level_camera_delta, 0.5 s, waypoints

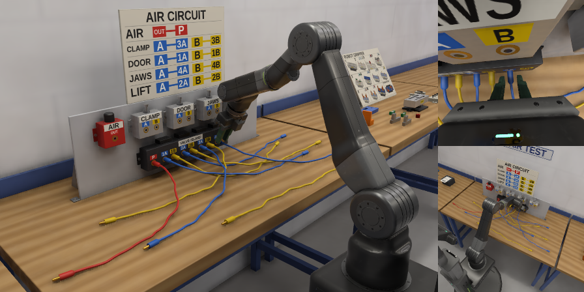R 5 477 1409, -34 87 35, 71 0 70, 26. Base. Camera 555, 0 34 94, 100 1 0

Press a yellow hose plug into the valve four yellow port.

R590480482500535500500 B500500500
